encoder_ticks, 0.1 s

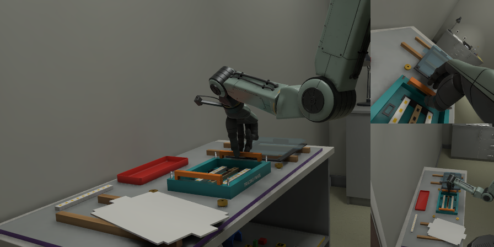R joints 41 12 91 -35 -88 66, 397 -436 78, -1 0 -100, -35 -94 1, 30, tips 19 31 148, 31 80 150, 8 80 150, -14 50 77. Torso joints 722. Base. Camera 270 879 370, 22 -96 -15, -97 -22 -6
2517,2185,3080,1649,1047,2793,30,19,31,148,31,80,150,8,80,150,-14,50,77,722,0,0,2048

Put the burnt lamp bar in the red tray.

2517,2186,3085,1649,1043,2790,29,19,32,148,31,80,150,8,80,150,-14,48,80,722,0,0,2048
